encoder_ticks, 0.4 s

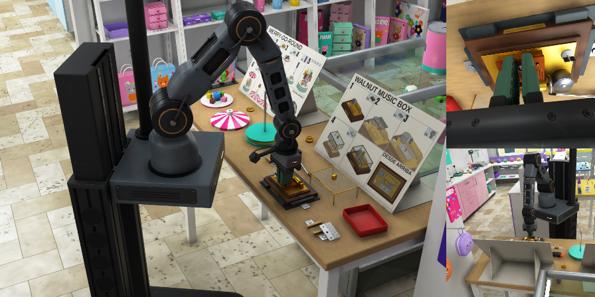R joints -18 36 129 0 16 165, 376 102 60, -1 -1 -100, -55 84 0, 8. Torso joints 586. Base. Camera 400 -1330 1027, -13 85 -51, 99 13 -3
1844,2453,3519,2044,2228,3927,8,586,0,0,2048

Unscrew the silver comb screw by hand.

1844,2453,3518,2045,2229,3502,0,586,0,0,2048
